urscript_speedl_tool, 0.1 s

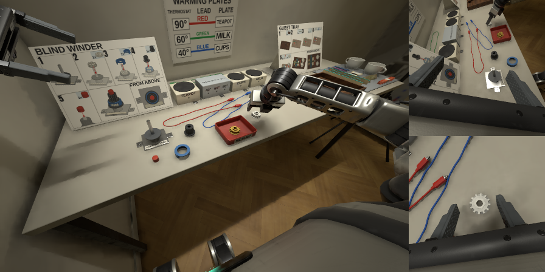R 232 340 497, 7 82 57, 99 0 -12, 66. L -305 92 334, 78 48 41, 21 42 -88, 110. Camera 1234, 0 71 70, 100 0 0

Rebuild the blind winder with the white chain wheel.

speedl(in_tool([0.000, 0.007, 0.073, -0.22, -0.01, 0.32]), a=5) # right
rq_move(103) # right
speedl(in_tool([0.000, 0.000, 0.000, 0.00, 0.00, 0.00]), a=5) # left
rq_move(0) # left
